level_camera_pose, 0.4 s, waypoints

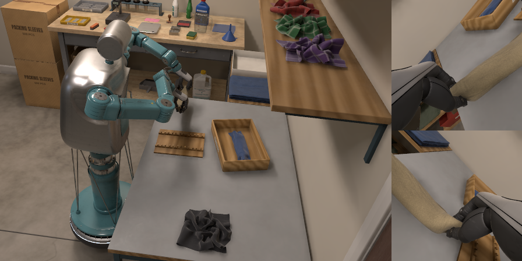R -21 1072 1635, 0 100 -1, 100 0 -8, 2, tips 14 34 125, 22 50 126, 2 50 126. L 2 1071 1851, 0 100 0, -99 0 13, 1, tips 15 -34 125, 22 -52 126, 2 -50 125. Base. Camera 1960, 4 59 80, 100 -6 0
R495768659500600499600500492002t500500500i500500500m500500500 L501768713500600500401500513001t500500500i500500500m500500500 B500500500

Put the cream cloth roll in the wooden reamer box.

R520760629498600500600502502000t505537482i496475487m503487493 L521759684499600500400499504000t504462481i496526487m503511494
